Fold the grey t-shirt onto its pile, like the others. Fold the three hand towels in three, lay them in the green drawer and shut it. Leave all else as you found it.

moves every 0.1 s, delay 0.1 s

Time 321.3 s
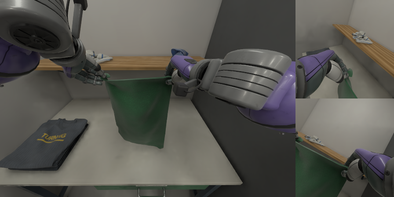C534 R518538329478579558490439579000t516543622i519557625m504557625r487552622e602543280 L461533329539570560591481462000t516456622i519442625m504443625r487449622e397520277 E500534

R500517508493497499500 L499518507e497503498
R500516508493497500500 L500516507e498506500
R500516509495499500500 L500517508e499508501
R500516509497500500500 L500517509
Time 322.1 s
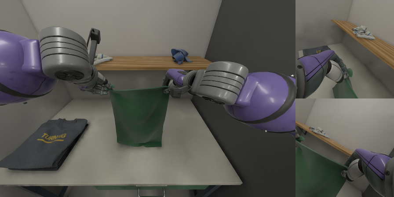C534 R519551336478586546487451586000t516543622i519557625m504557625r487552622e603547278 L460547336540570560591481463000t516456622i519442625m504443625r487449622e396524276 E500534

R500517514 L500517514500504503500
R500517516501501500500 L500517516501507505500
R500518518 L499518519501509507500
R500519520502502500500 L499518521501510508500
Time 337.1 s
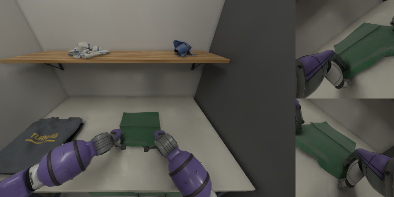C534 R515641331500600507499493600044t515518624i521576625m504576625r487577622e560609244 L458640333500600507501507400037t515479624i521427625m504427625r487426622e401583256 E500534

hold
Rt501502500i500498500m500498500r500498500 Lt500499500i500502500m500501500r500502500
R501503499t501505500r500494500 L500503498t501497500r500506500
R501503498t501511498i500494499m500497499 L500503497t501491499i500504500m500502500
R501503497500500500500t502520496i500490498m500495498 L500503496t502484497i500508499m500505499
R500503497t502526493i500486497m500492498r500497500 L500503496t502484497i499509498m500505499r500502500
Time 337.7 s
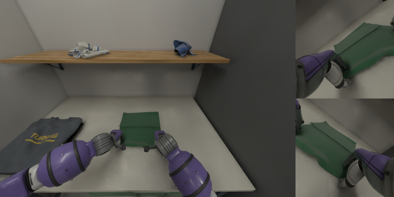C534 R515641331500600507499493600039t515520624i521574625m504575625r487572622e560609244 L458640333500600507501507400034t515477624i521428625m504428625r487431622e401583255 E500534

R500502497499500500500i500488498m500493499r500497500 L500502496499500500500t501486496i499510498m500506499r500503500
R500501496t501511497i500491499m500494500r500496500 L499502495m500505499r500504500
R500501496t500502501m500496501r500495500 L499502496t500495499i500505499m500505500r500504500
Rt500500502i500496500m500496501r500495500 L499502496499500500500i500505499r500504500
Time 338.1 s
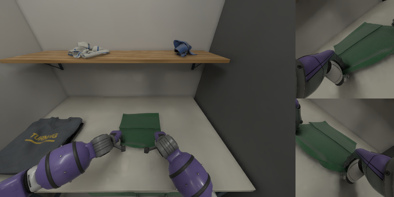C534 R515641329499600506499494600007t517543619i521562623m504567623r487568622e560609243 L458641331500600507501507400011t516461621i520437624m504433624r487434622e400583254 E500534

R500502497t500498502r500495500 L500502496t500496500m500504500
R501502497499500500500t499497502i500497500m500497500r500495500 L500502496t500494498i500507498m500504499r500503500
R501502496t499496502i500498500m500498500r500496500 L500503496t500494498m500505499
Ri500498500r500497500 L499503496498500500500t500492497i500508498r500502500
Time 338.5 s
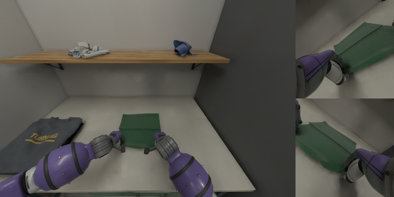C534 R515641328499600506499494600006t516541621i521561624m504563624r487562622e560609242 L458641330500600507501507400009t516461621i520438624m504436624r487438622e400583254 E500534

R500503497498500499500t500498501i500498500m500498501r500497500 Lt501491497i500509498m501505499
Rt500501500i500497499m500498500 L499503497t501487495i500511497m501506498r500501500
R500503498t501506498i500494498m500496499 L500503497t501484494i500513496m501508498r500501500
R500503497t501509497i499493498m500496499r500499500 L500503497t502483492i499514495r500502500
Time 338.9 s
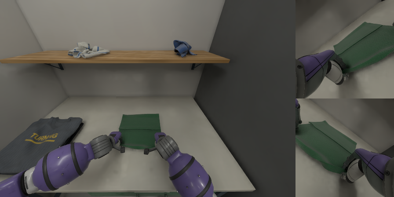C534 R515641328500600505499495600008t516539622i521560625m504562625r487558622e560609242 L458640329501600506501506400006t517459621i521439624m504437624r487440622e400583254 E500534

Rt501513495i499490497m500495499 L500504497t502483492i499515495m500509497
R500502498499500500500t502517493i499488496m500494498 L499504497498500500500t502482492m500509497r500502500
Rt503520491i499485495m500493498r500499500 L499504497i500516494
R501503499498500500500t504520491r500498500 Lt502482492m500510497r500502500
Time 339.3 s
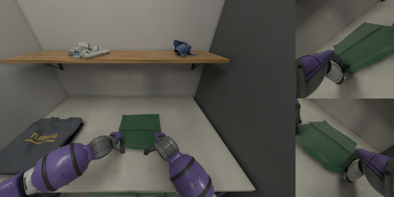C534 R515641327500600505499495600003t515541622i521559624m504559624r487557622e560609242 L458640329501600505500505400004t516457621i520439625m504437625r487442622e399583254 E500534

Rt504520490i499484494m501494498 L499504498498499501500i500517494
Rt504521490i500484494m501494498r500498500 Lt502481491
Rt504522490i500483494m501493498r500498500 Lm501510496r500501500
L500505498m501510496
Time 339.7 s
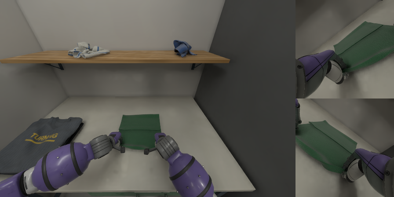C534 R515641327500600504499496600001t514542621i520559625m504557624r487556622e560609242 L458640328500600504501504400003t517457621i522439625m503439625r487444622e400583254 E500534

R500503499m500493497r500498500 Lt501480491i498517494r500501500
Rt504523489i499482493m500492497
Rr500498500
Lt501479490i499518493m501511496r500501500
Rt504524489
hold
Lr500501500
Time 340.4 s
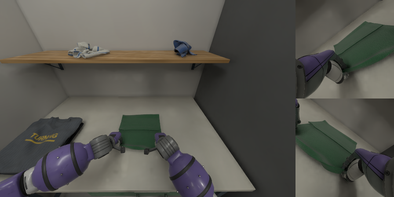C534 R515641327500600504499496600000t515543622i523558625m505557625r487553622e560609242 L458640328500600504501504400003t517457621i522440625m504439626r487446622e400583254 E500534

Rm500491496
Ri497482492r500499500
Rt504524488
R500503500 L500504499
R500497501 L500499500
R500491502 L500493501
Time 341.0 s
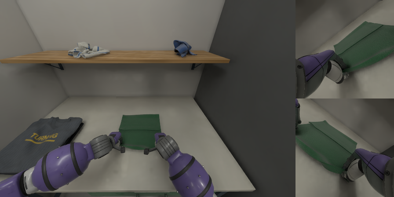C534 R515641327500600503499497600000t513543622i519559625m504557625r487552622e560609242 L458640328500600504501504400003t517457621i522440625m504439626r487446622e400583254 E500534

R500486504e502496508 L500488503
R500484504 L500485504i498518493
R501484504 L500484504
R500486503 L500485503
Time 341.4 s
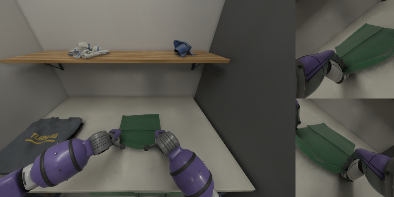C534 R515635328500600503499497600000t513543622i519558625m504557625r487552622e561608245 L458635329500600503501503400001t517457621i521440625m504440625r487446622e399581255 E500534

R500490502 L500490502m501510496
Lt502478490
R500500500
Li500518493r500501500
Lt502478489i499519492m500511495
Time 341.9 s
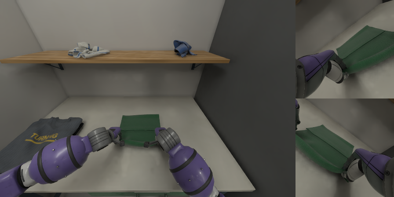C534 R515632329500600503499497600000t513543622i519558625m504557625r487552622e560608246 L458632330500600503501503400001t517457622i520440625m505440626r487446622e399580256 E500534

hold
Lr500501500
hold
hold
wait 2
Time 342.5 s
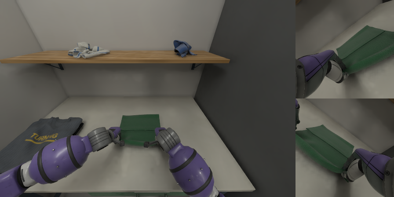C534 R515632329500600503499497600000t513543622i519558625m504557625r487552622e560608246 L458632330500600503501503400001t516456622i518440625m504441626r487448622e399580256 E500534

R500493506e505496511 L500492505e498494505
R500485511e508491520 L500485510
R501481516e505490523 L499481514
R500484516e499491520 L499484514
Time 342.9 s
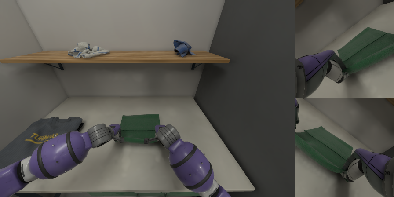C534 R515628331500600503499497600000t513543622i519558625m504557625r487552622e562606250 L458628333500600503501503400001t516456622i518440625m504441626r487448622e399578258 E500534

R499487517 L499486515
R499488518 L500488517
R500490520e500489519 L500490519
R500492522501500501500e505486521 L500493520501500500500
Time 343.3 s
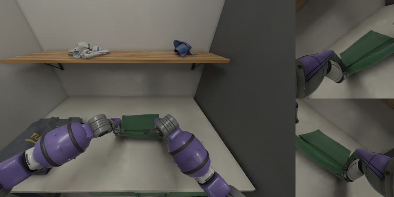C534 R515623339500600503499497600000t513543622i519558625m504557625r487552622e561603258 L458622339500600503501503400001t516456622i518440625m504441626r487448622e400576262 E500534

R501493524e503487520 L499494522
R500495525501500500500e497489517 L499495524
R499496526e494489516 L499495525501500500500
R499497526502500500500e498487517 L500497525
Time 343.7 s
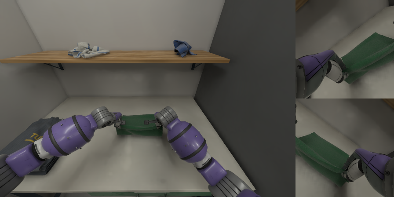C534 R515620349500600504499496600000t513543622i519558625m504557625r487552622e561598266 L457620348500600504501504400001t516456622i518440625m504441626r487448622e403575267 E500534

R500500526e502485518 L499502525502500500500
R501504526e499487516 L499504525
R501508527502500500500e493489513 L500508525502500500500
R500511527e490491511 L499511525502500500500
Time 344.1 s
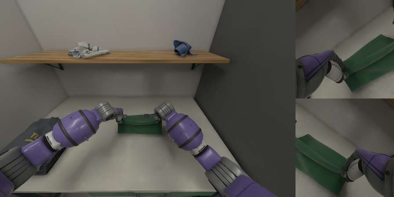C534 R515621360500600505499495600000t513543622i519558625m504557625r487552622e560592273 L457620359500600506501506400001t516456622i518440625m504441626r487448622e408575272 E500534

R500512525502500500500e490492510 L499513524502500500500
R499514523502500500500 L499514522502500500500
R500514520 L500513519
R500515518502500500500 L500514516502500500500
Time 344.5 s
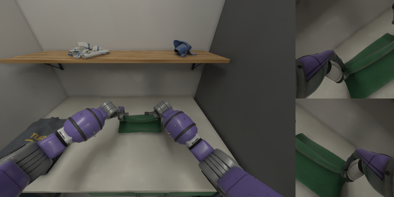C534 R515626370500600507499493600000t513543622i519558625m504557625r487552622e556588278 L457626368500600508501508400001t516456622i518440625m504441626r487448622e415575276 E500534

R500516516 L500516514
R500517514 L500517513m501511495
R500517513502500500500 L499518512502500500500
R500518511 L500518510
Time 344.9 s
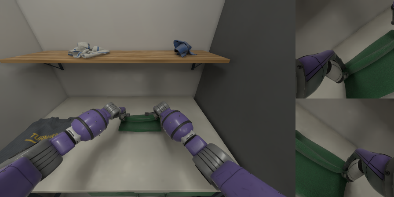C534 R515632376500600508499492600000t513543622i519558625m504557625r487552622e551585281 L457632374500600509501509400001t516456622i518440625m504441626r487448622e421576279 E500534

R500512506 L500512505
hold
hold
hold
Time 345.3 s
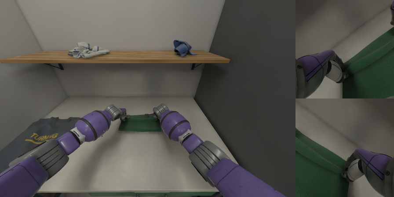C534 R515636379500600510499490600000t513543622i519558625m504557625r487552622e548583282 L457636376500599510501510401001t516456622i518440625m504441626r487448622e424578280 E500534

Lt502481491i502518494m501510496
Rt504517493i501486495m501494497r500502500 Lt502484493i502516494m501509496
R500500501501500500500t503503499i502494498m500499499r500505500 L500500501501500500500t501490496i501513496m500507497r500498500
Rt502492502i502501500m500503500r500507499 Lt498501500i499505498m500503498r500494500
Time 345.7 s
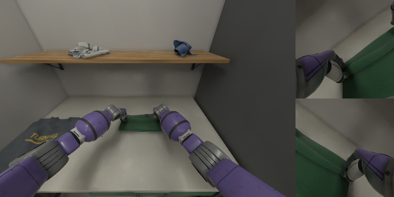C534 R515636379500600510499490600000t514542622i520558625m504557625r487553622e548584282 L457636376500599510501510401001t518457622i522440626m504441626r487448622e424578280 E500534

R500500502501500500500t501489502i501503500m500505500r500508499 L500500502501500500500t498510502i499499499m500498499r500492500
R500500502501500500500m500503500r500505500 L500500502501500500500t498509502i500500499m500499499
R499500502t500491501i500505500m500505500r500506500 L500500502501500500500t498513502i500496500m500495500r500493500
R500500502501500500500t500497500i500503500m500502500r500503500 L500500502501500500500t498509501i500497500m500497500r500496500
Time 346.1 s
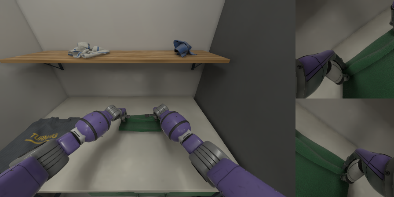C534 R515636379500599511499489599014t515533624i521561625m504561625r487561621e548583282 L457636377500599512501512401010t516465624i521440625m504439625r487440622e425578280 E500534

R500499502t500496500i500505500m500505500r500506500 L500500502t499507500i500494500m500495500r500494500
R500500503501500500500t500498500i500503500m500502500r500503500 L500500503501500500500t500501500i500498500m500498500r500498500
R500500503t500495500i500505500m500505500r500505500 L500500503t500503500i500495500m500495500r500495500
R500500503501500500500t500497500i500502500m500502500r500502500 L500499503501500500500t500501500i500498500m500497500r500497500
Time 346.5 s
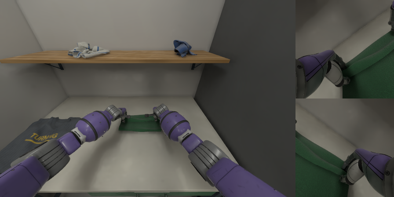C534 R515636380500599513499487599022t515528624i521566625m504565625r487566621e548583282 L457636378500599513501513401023t515473624i521435625m504435625r487435622e425578280 E500534

R500499503t500495500i500505500m500505500r500505500 L500499503501500500500t500505500i500495500m500495500r500494500
R500499504501500500500t500498500i500502500m500502500r500502500 L500500504501500500500t501502500i500498500m500498500r500498500
R500499504t500495500i500505500m500505500r500505500 L500500504501500500500t501505500i500494500m500495500r500495500
R500500504502500500500t500497500i500502500m500502500r500502500 L500499504501500500500t500502500i500498500m500498500r500498500
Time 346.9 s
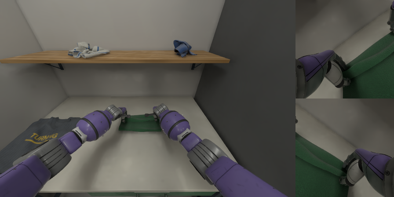C534 R515636382500599514499486599031t515524624i521570625m504570625r487570621e547582283 L457636380500599514501514401030t515476624i521431625m504430625r487430622e426578281 E500534

R500500505503500500500t500496500i500504500m500504500r500504500 L500499505503500500500t500504500i500496500m500496500r500496500
R500500506504500500500i500502500 L500499507505500500500m500498500
R500498509505500500500t500498500i500502500 L500499508505500500500m500498500
R500498511506500500500t500498500i500501500m500502500r500502500 L500499510505500500500t500502500i500498500m500499500r500499500
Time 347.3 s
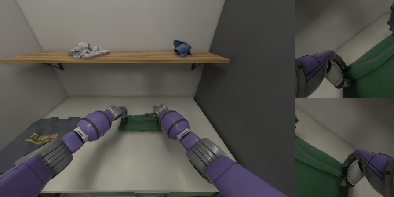C534 R515636384500598518499482598039t515520624i521574625m504574625r487574621e546581284 L457635382500598519501519402038t515480624i521426625m504426625r487426622e427578281 E500534

R499498511506500501500 L500498511505500500500t500501500i500499500r500499500
R500498510505501500500i500501500 L500498510505500500500t500501500i500499500m500499500r500499500
R500497508505500500500 L500497508506500500500t500501500r500499500
R500495505505500500500t500499500i500502500m500501500r500501500 L500496506505500500500i500499500m500498500r500499500
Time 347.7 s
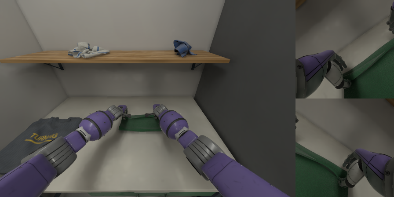C534 R515635389500597525500475597041t515519624i521575625m504575625r487576621e544580285 L457635386500597526501526403041t515481624i521425625m504425625r487425622e430578282 E500534

R500494502t501499500i500501500 L500493503504500500500t500501500m500499500r500499500
R500490500t501498500i500501500m500501500r500501500 L500489501t500502500i500498500m500499500r500498500
R500484499501500500500m500501500 L499485499i500499500
R500480498t500498500i500501500m500501500r500501500 L500480498i500499500m500499500e489493500
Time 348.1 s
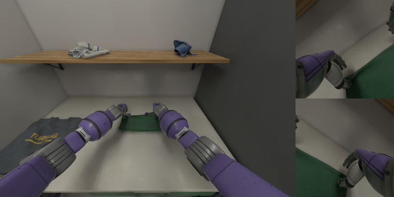C534 R515631390500596529499471596044t515518624i521576625m504576625r487576621e545580284 L457631388500595530501530405043t515482624i521424625m504424625r487423622e429578282 E500534

R500477497m500501500 L501476496i500499500e486491500
R500477496 L500476496
R501484497 L500484497
hold
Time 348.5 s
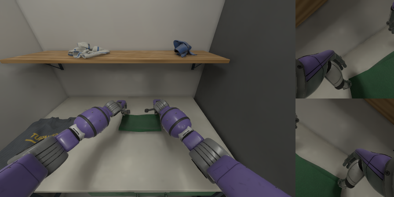C534 R515622389500595530499470595046t515516624i521577625m504577625r487577621e548582283 L457622387500595530501530405045t515483624i521423625m504423625r487423622e424576281 E500534

R500500500
hold
R499500498499500500500 L500501498499500500500
R497503487496500500500 L502503488496500500500
R496506475493500500500e510511491 L503507477493500500500
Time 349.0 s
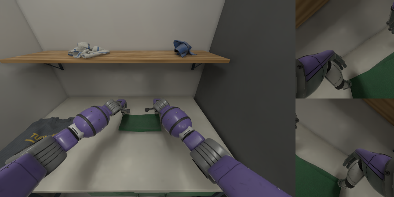C534 R515622388500596529499471596046t515516624i521577625m504577625r487577621e549582283 L457621386500595530501530405045t515483624i521423625m504423625r487423622e423575281 E500534

R496509470491500500500e511512490 L504508473491500500500
R496510471490500500500 L504509474490500500500
R496511477490500500500 L504510479490500500500
R497511483491500500500 L503511484490500500500
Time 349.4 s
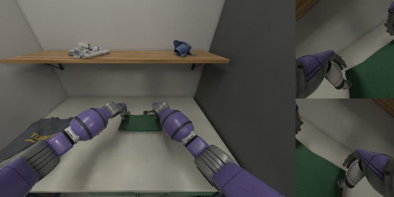C534 R513625377500598518500482598046t515516624i521577625m504577625r487577621e553586280 L458624376500598519501519402045t515483624i521423625m504423625r487423622e419576278 E500534

R499511488493500500500 L502511490493500500500
R500512491495500500500 L501512493496500500500
R500512493496500500500 L501513494497500500500
R500513494497500500500 L501513495497500500500
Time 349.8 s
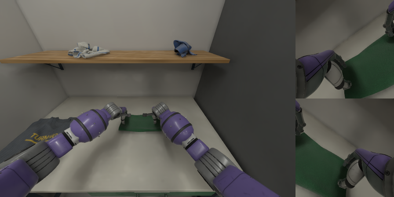C534 R512629371500600509500491600046t515516624i521577625m504577625r487577621e553588278 L459629370500600509501509400045t515483624i521423625m504423625r487423622e419577278 E500534

R500514495497500500500 L501514496497500500500
R500516496497500500500 L501515497497500500500
R500516498497500500500 L501516497497500500500
R500515499498500500500 L500515498497500500500
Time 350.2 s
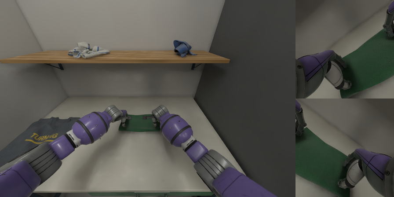C534 R512635369500600504500496600046t515516624i521577625m504577625r487577621e552589277 L460635369500600505501505400045t515483624i521423625m504423625r487423622e421579278 E500534

R500509499499500500500 L500509500
L500504500
Ri500501500
Lm500499500
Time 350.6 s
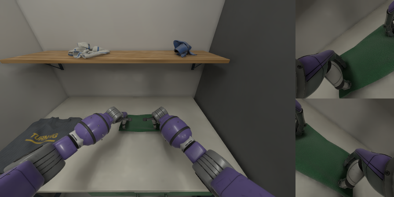C534 R512639368500600502500498600046t515517624i521577625m504577625r487577621e551589278 L460639368500600502501502400045t515483624i521423625m504423625r487423622e422579278 E500534

hold
R500503500 Lt501501500m501499500
Ri499500500
R500503500
Rt500499501
Ri500501500
Rm500501501 Lt501502500
hold
Lm500499501
Rt499498500 L500503500
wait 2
Ri501501501m501501500 Lt501502501i499500501m499499500
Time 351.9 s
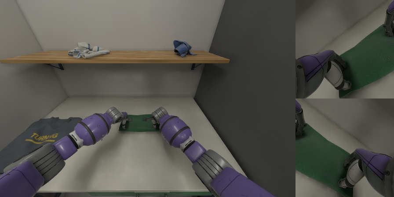C534 R512639369500600502500498600046t515517625i521577626m504577625r487577621e550589278 L460639368500600502501502400045t515484624i521423626m504423625r487423622e422580278 E500534

Rt500498500
R500503499
R499503496i500501500 L498503497m500498500
R498503493 L497503493
R496503489 L495503489i500500499
R495503487t500497500m499500500 L494503487t500503500i501500499
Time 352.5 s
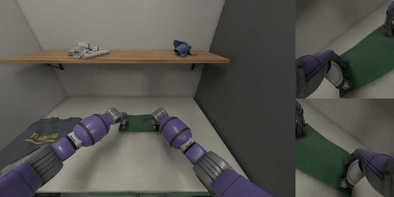C534 R512639367499600502500498600046t515517624i521578626m505578625r487577621e551590277 L459639367500600503501503400045t516483625i520422626m504422625r487422622e421580277 E500534

R494503485t500497500 L493503485
R494503483i500499499 L492503483t499503500
R492503479t500496500m500499500 L490503479m500500501e480500486
R491503476 L489503476i500501500
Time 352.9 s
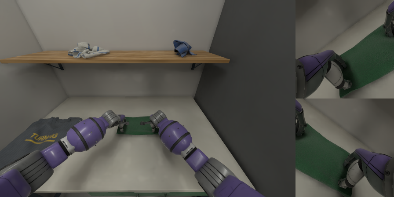C534 R509639361499600503500497600046t515517624i521578625m504578625r487577621e552593273 L457639361500600503501503400046t516483625i521422625m504422625r487422622e416581273 E500534

R490503473 L489503473t499504500
R489503471e505511485 L488503470m501500500
R488503469 L486503468t498504500
R487503468 L486503468
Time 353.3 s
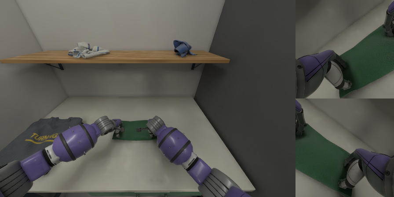C534 R505639350500600503500497600046t515516624i521577625m504577625r487577621e554598267 L452639350500600503501503400046t516484624i521423625m504423626r487422622e407581266 E500534

R486503466 L485503466
R486503465 L485503465
R486503464i500500501 L485503464t499503500m499499500
R486503464 L485503464
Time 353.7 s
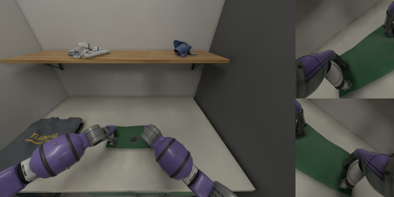C534 R499639337499600503500497600046t515516624i521577625m504577625r487577621e554602260 L447639337500600503501503400046t515484624i521423625m505423625r487422622e398580256 E500534

R485502464e499509483 L484503464i499500500e478486475
R486502464 L485503464e479484476
R486503465 L485503465
R487503466 L486503466
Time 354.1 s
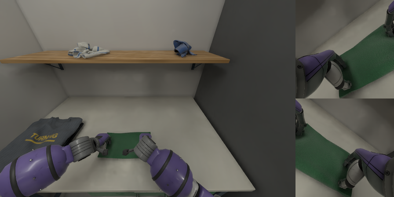C534 R494639323499600503500497600046t515516624i521577626m504577625r487577621e553606253 L441639323500600503501503400046t515484624i521423625m504422625r487422622e389575246 E500534

R488503468 L487503468
R488503470t500498501 L487502469m500500501
R488503472 L488502471
R489502474 L489503474i501500500
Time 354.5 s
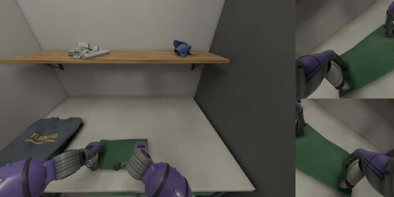C534 R488639311499600503500497600046t515517624i521577626m504577625r487577621e551609246 L436639310500600503501503400046t515484624i520423625m504423625r487422622e383568237 E500534

R491503477i499500499m501500500 L491503478
R493503480e499503492 L492502480i501500501
R494503484t501497500 L493502483t500503500
R495502486 L494503486
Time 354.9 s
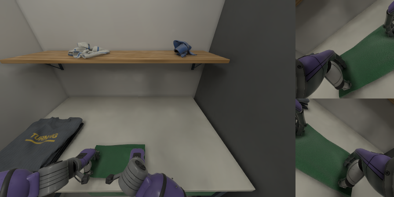C534 R485639302499600503500497600046t515517625i520577625m505577625r487577621e550610241 L432639302500600503501503400046t515484624i521423626m504423626r487422622e379562231 E500534

R495503488 L495502488
R496503489i501500500 L495503489m500500499
Rt500497500 Li499500499
Rt500496500i501499501m499500501
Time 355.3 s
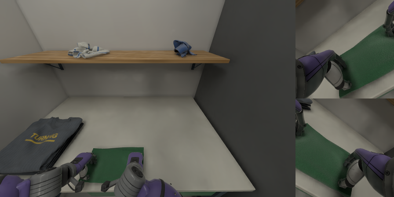C534 R483639298499600502500498600046t515517625i521578625m505577625r487577621e549611239 L431639298500600503501503400046t515484624i521423626m504423625r487422622e378558229 E500534

L499502498
hold
hold
R500497499 L500497499t499503501
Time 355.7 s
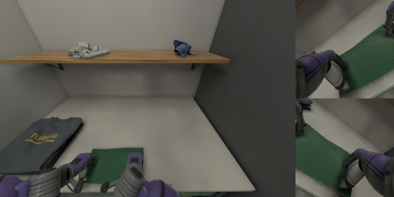C534 R483639298499600502500498600046t515516624i521577626m504577626r487577621e549611238 L430639297500600503501503400046t515484624i521423625m504423625r487422622e377558229 E500534

R500492499m500500499 L500492500m500500501
R500487500 L499487501
R500483502t500499500 L499483502t500501500
R502480504503498500500t500502500i500501500 L500480503503502500500t500498500
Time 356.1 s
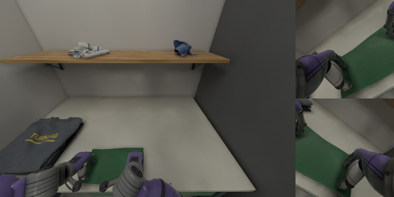C534 R483635297500600502500498600049t515513625i521577626m504577625r487577621e548611239 L430635297500600502501502400049t514487625i521423625m504423626r487422622e377556229 E500534

R505479506506496500500t500503500 L500479506507504500500t501497499
R509478510508495500500 L501477510508505499500
R512475514509495500500e516496512 L500475513508504499500
R515472517509496501500e518495515 L500472517508504499500
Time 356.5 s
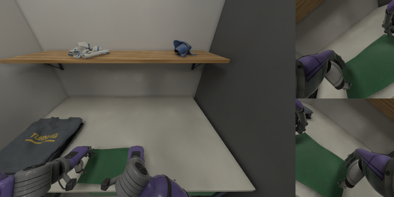C534 R486626301499599511494489599047t515516625i521577626m504577625r487577621e550610241 L430626301501599511496511401046t515484624i521423625m504423626r487422622e375550228 E500534

R516472518508496501500e517494514 L500472519508504500500
R511483512 L500483512505503500500
L499493505
R500500501
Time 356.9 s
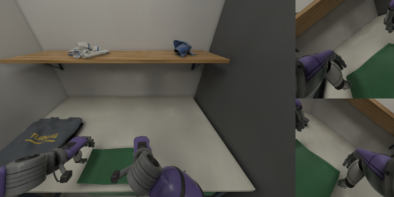C534 R491617307497598519490481598047t515516625i521577626m504577625r487577621e556608246 L430617307502598520491520402046t515484624i521423625m504423626r487422622e374545228 E500534

L500500500
hold
hold
R500497500501500500500 L500497500501500500500
R500488501e502488501 L500488501e500493497
